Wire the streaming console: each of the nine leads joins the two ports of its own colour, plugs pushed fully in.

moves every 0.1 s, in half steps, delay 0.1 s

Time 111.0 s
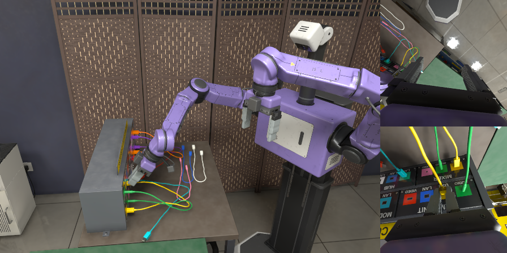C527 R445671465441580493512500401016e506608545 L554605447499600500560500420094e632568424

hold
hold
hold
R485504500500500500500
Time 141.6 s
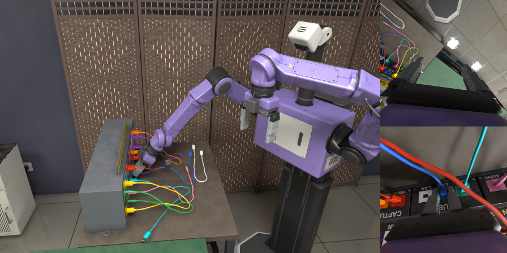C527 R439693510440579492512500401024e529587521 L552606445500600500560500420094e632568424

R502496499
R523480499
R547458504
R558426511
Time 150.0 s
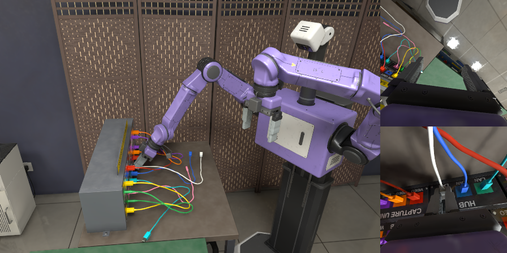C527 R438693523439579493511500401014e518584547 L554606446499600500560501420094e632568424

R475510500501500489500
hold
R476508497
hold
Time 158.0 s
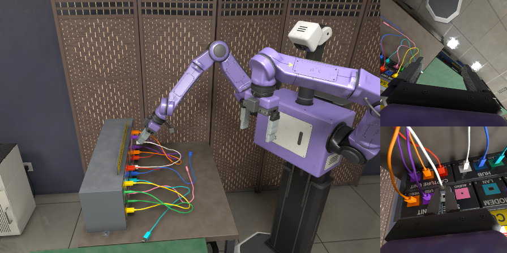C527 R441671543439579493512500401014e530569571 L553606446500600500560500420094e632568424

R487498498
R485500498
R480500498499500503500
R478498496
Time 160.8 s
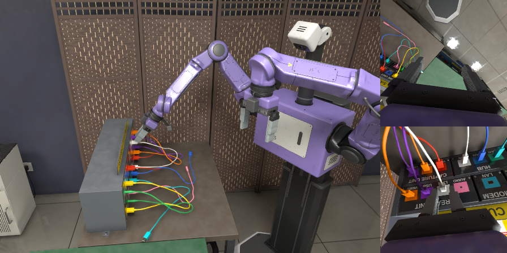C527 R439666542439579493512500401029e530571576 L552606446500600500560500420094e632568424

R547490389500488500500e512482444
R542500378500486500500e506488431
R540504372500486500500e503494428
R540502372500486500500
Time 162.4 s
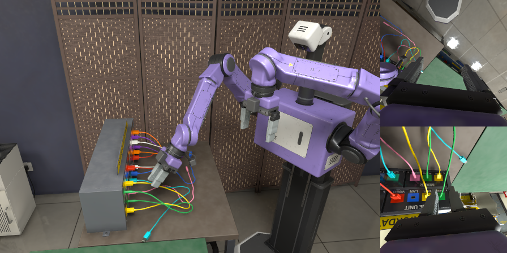C527 R467666455445579471547500411029e531575533 L553606446500600500560500420094e632568424

R511516400500456500500e448562489
R508520405498456501500
R505530417498458501500
R501546430498462501500
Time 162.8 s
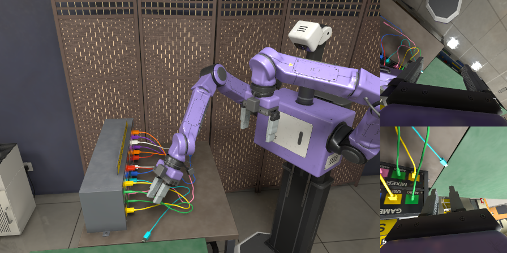C527 R470669437455579459568500427029e523586530 L553606446500600500560500420094e632567424

R495576458498474501500
R490602482
R488608502e490558474
R488592508
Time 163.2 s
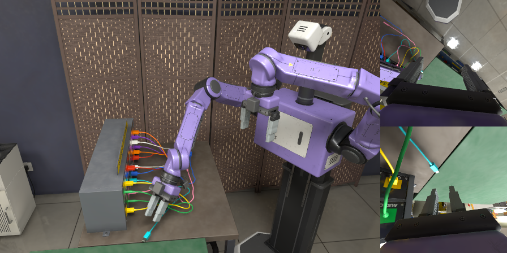C527 R469683430461579452578500437029e518599525 L553606446500600500560500420094e632567424

R492556509
R497524505
hold
hold
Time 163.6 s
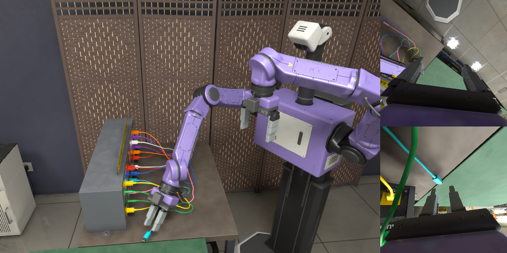C527 R468693431461578452578500437029e517605523 L553606446500600500560500420094e632568424

hold
R488520508502500499500
R479540513504502499500
R476554512
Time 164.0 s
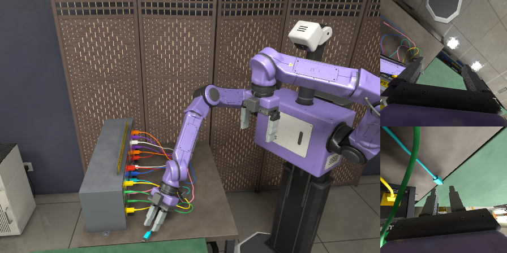C527 R467695431461579452578500437029e517605523 L553606446500600500560500420094e632568424

R480548504
R489532499
R496516499
hold
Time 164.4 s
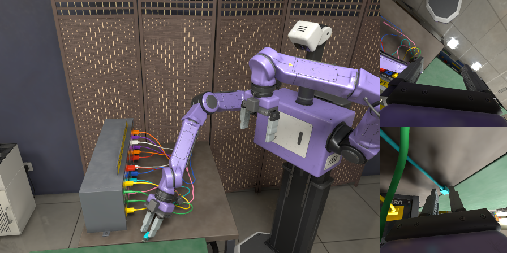C527 R464703432461580453577501436029e516613522 L553606446500600500560500420094e632568424

hold
hold
R500500500499500498471
hold
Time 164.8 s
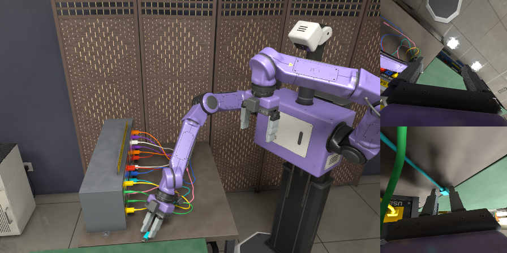C527 R464703432461579453577501436029e516613521 L553606446500600500560500420094e632568424

hold
hold
R504498501
R525484500
R556468504500502500500e529434487
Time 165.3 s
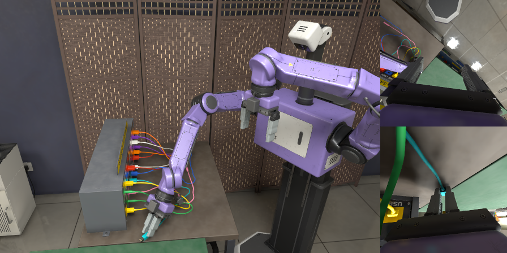C527 R464703432462580453577500436013e515613522 L553606446500600500560500420094e632568424

R589464510e561404468
R614470517501504502500e596394451
R623478524501506502500e605404455
R626480528e578422482
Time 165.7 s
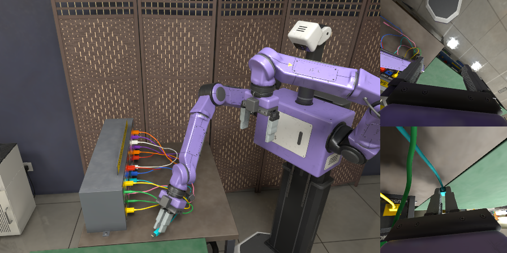C527 R477698433461579453577500436013e525599517 L553606446500600500560500420094e632568424

R626482528500506500500e548440506
R624480528499506498500e534448515
R613470540499510498500
R595456556500514500500
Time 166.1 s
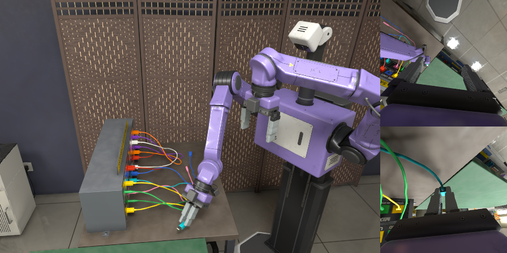C527 R499694438458579455574500433013e537586515 L553606446500600500560500420094e632568424

R562442579500522500500
R528430596500528500500
R504424608500532500500
R492424609502532499500
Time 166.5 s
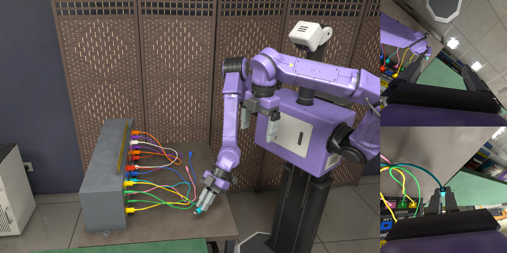C527 R512684450453579459565500424013e545574522 L553606446500600500560500420094e632568424

R475430608502532499500
R458440605502530499500e516456585
R431458595500528500500e492474574
R407476586500524500500e472490559
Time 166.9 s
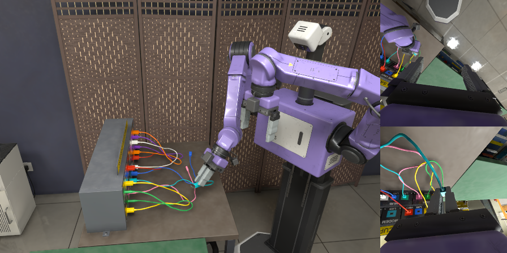C527 R509671470447579469550500413013e551562537 L553606446500600500560500420094e632568424

R392488576500522500500e464500547
R387492573502522499500e461506542
R389490573503522501500e460508540
R389490573501520502500
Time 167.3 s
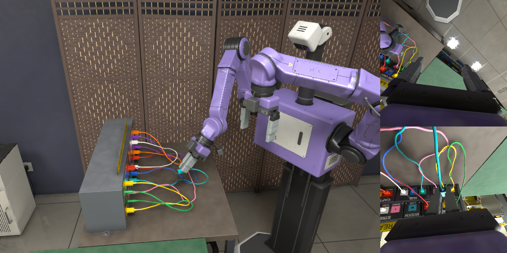C527 R491668484443579477537499407013e546561547 L553606446500600500560500420094e632568424

R389490574501520502500
R387492573500520500500e459516538
R387490573500520500500
R388494571500520500500
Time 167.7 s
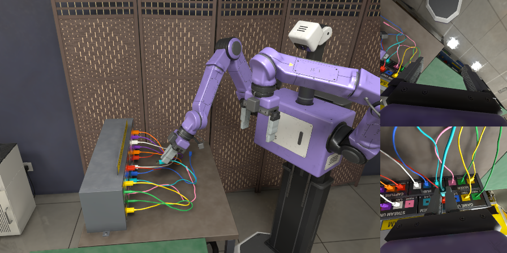C527 R471666498441579484525500403013e539563554 L553606446500600500560500420094e632568424

R396504564501518502500
R407518552501516502500
R425528530501510502500
R443530512
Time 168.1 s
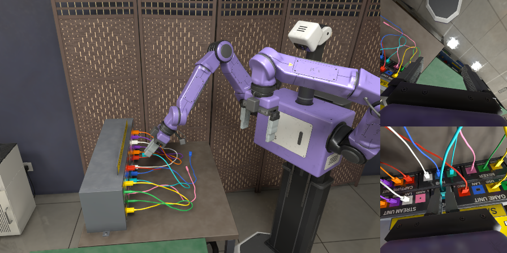C527 R452667510439579491514500401013e531568558 L553606446500600500560500420094e632568424

R466520498
hold
hold
hold
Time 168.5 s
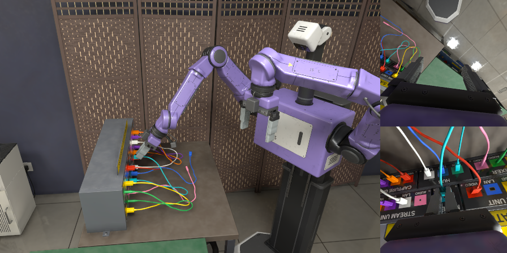C527 R444671511439579493512500401013e526572556 L552606446500600500560500420094e632568424

hold
hold
R497502499
R493502498
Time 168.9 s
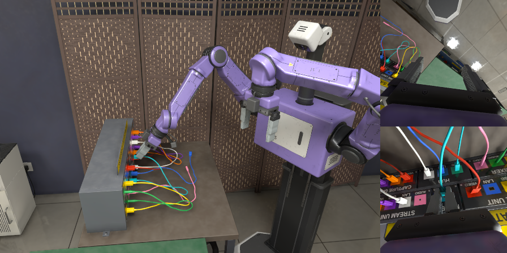C527 R445671511439579493512500401013e526572556 L553606446500600500560500420094e632568424

R491500497
R489500497
R484500497501500502500
R480500498
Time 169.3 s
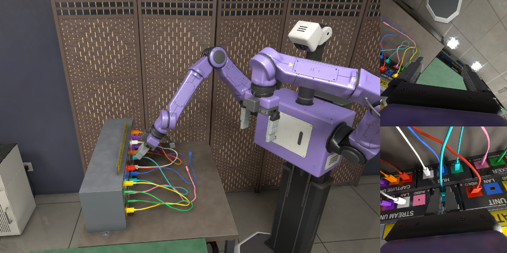C527 R443671511439579493512500401013e525573556 L553606446500600500560500420094e632568424

R478500496499500498500
R474502496500500494500
R472506496499500503500
R468510497498500513500
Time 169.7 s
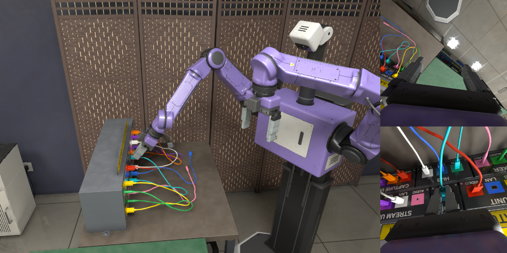C527 R441671510441580493512500401013e522575558 L554606446499600500560501420094e632568424

R465510496500500508500
R465508496503500495500
R465508496501500491500
hold
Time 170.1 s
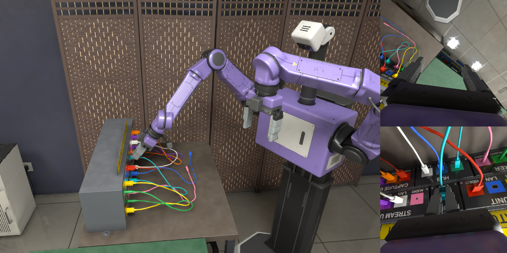C527 R440671510440580494511501401014e522576556 L555605446499600500560501420094e632568424

hold
hold
hold
R472510498
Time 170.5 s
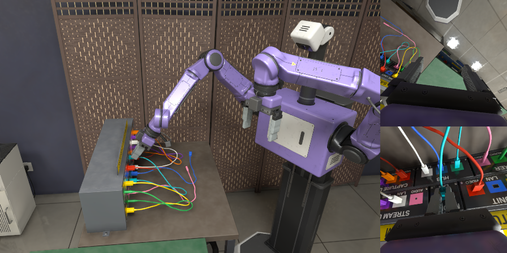C527 R440671510443582494512500401013e520578558 L554605446499600500560501420094e632568424

R470510497498500507500
R470512497498500513500
R472512496497500518500
R483506499499500511500
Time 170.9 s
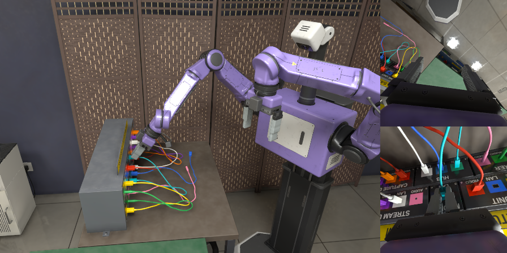C527 R440671510440580493512500401013e521577557 L555605447499600500560501420094e632568424

R496500499501500502500
R500500500
R503500501500500500510
hold
